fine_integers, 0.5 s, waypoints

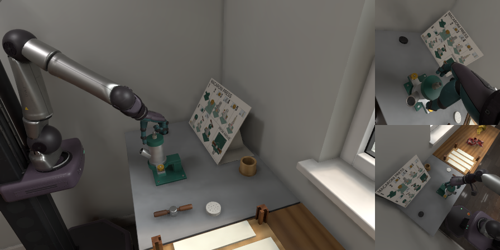R 471 -83 203, 0 0 -100, 86 51 0, 82, tips 15 -2 124, 24 95 126, 6 94 125, -10 40 66, -21 39 59. Base. Camera 403 -882 700, 22 84 -50, 96 -28 -5
47114,-8346,20327,-15493,-27307,-16,8158,1500,-199,12434,2361,9479,12556,605,9439,12544,-965,4028,6557,-2136,3906,5868,0,0,0

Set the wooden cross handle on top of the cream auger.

47395,-16008,22921,-10927,-29464,28,4916,1507,1489,12448,2392,7754,12560,603,7701,12553,-967,4033,6564,-2114,3917,5891,-3,2,2
